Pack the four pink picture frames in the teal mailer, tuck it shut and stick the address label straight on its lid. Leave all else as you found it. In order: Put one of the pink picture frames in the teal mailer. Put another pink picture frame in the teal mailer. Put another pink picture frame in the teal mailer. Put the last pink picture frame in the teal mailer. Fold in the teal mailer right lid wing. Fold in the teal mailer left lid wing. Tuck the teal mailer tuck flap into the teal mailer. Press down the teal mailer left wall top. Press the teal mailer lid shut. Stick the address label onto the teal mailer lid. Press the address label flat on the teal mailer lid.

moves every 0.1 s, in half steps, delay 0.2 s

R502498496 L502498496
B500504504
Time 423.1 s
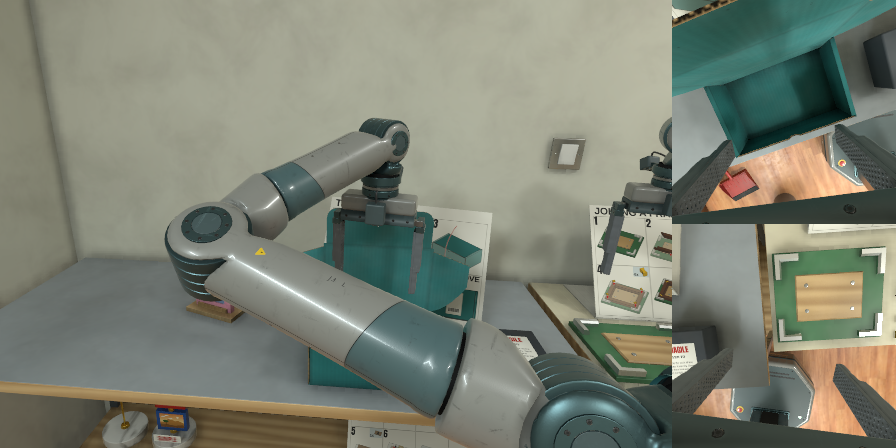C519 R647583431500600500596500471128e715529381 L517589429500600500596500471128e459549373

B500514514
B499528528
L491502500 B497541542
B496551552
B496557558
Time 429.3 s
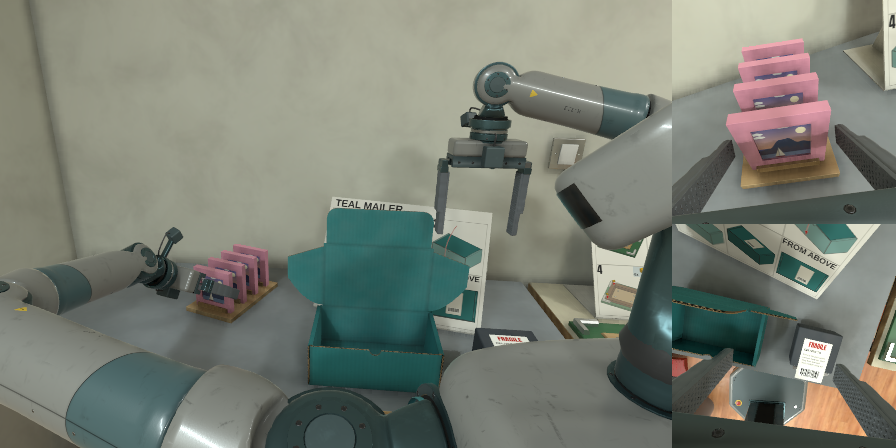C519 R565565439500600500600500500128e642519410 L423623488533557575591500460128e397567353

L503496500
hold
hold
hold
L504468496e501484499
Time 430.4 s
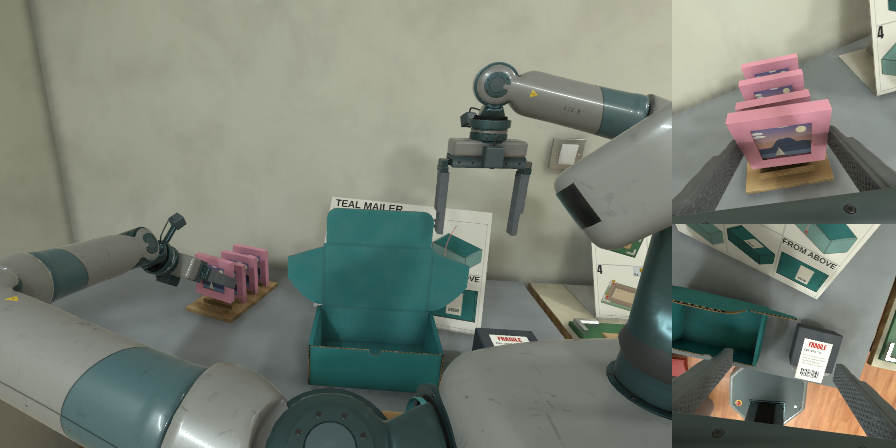C519 R565565439500600500600500500128e642519410 L425613485532559574590506457106e396560351

L569426399512548568500
L575426396511550567500
L580430395509550565500
L584432396508552564500
L589436399507552565500
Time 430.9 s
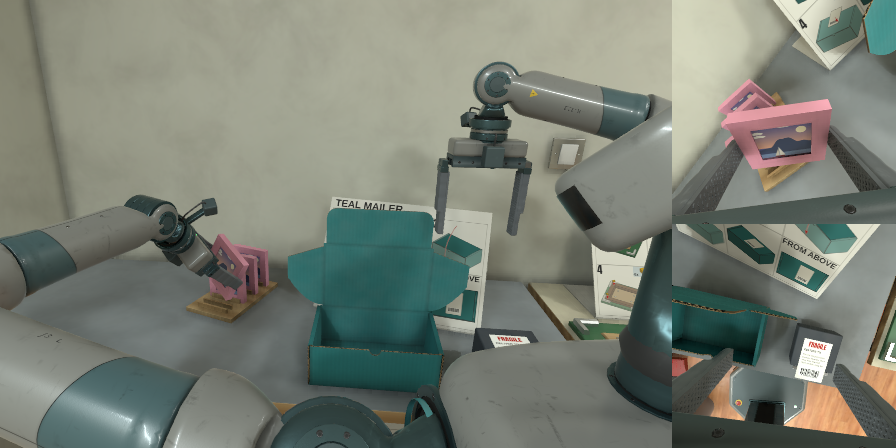C519 R565565439500600500600500500128e642520410 L437598467524566571561547436106e393556338

L595444405505556567500e508456500
L600452411505560569500
L607464421504564571500
L611478431502566569500
L616494443501568571500e543416564
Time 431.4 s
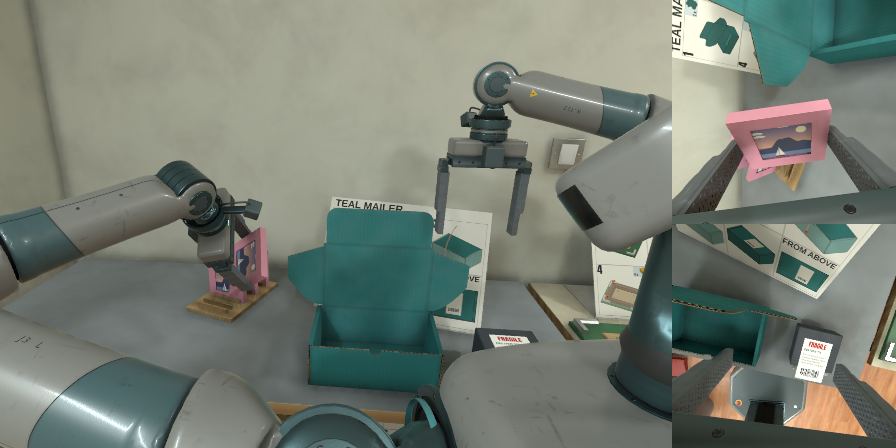C519 R565565439500600500600500500128e642519410 L455585447517572567506567426106e393551335

L620510455499570569500e556408577
L621526468498570568500
L622540478497570566500
L623554488498568562500
L625562492500568558500e603436620
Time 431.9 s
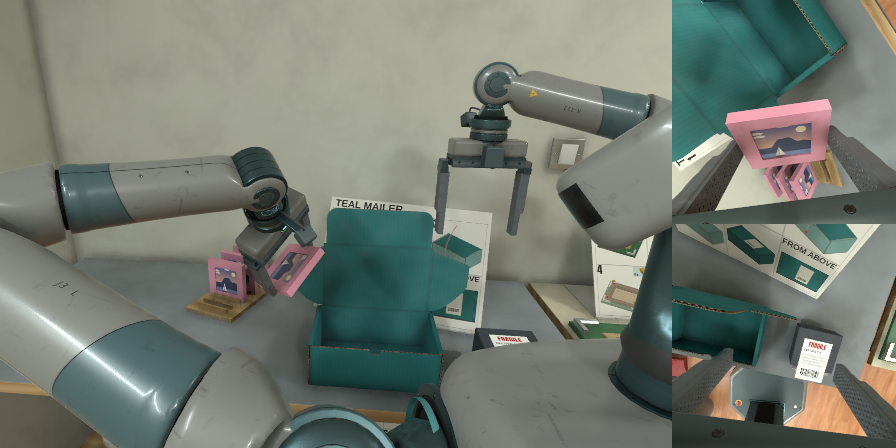C519 R565565439500600500600500500128e642519410 L479585436510579561440553441106e402534347

L626572499501568551500e608450621
L626578502503568547500
L624582504504566545500
L619580504503562541500
L585558503503544530500
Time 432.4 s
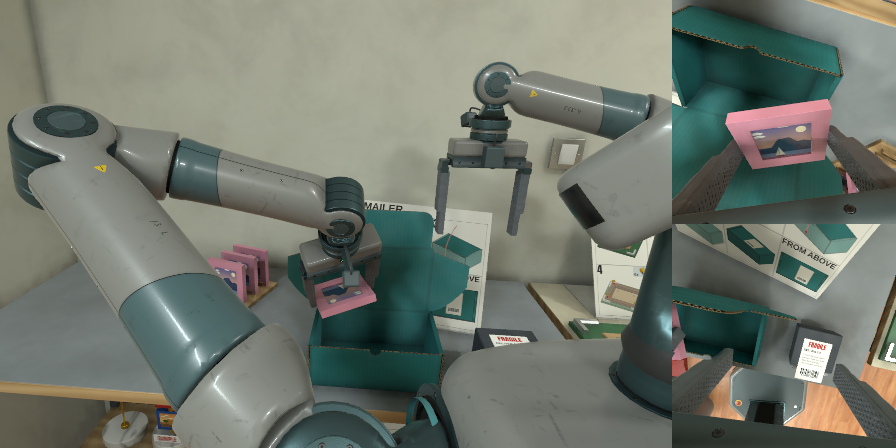C519 R565565439500600500600500500128e642519410 L504598435504582557404519480106e423520372

L547530500
hold
R499498496
hold
hold
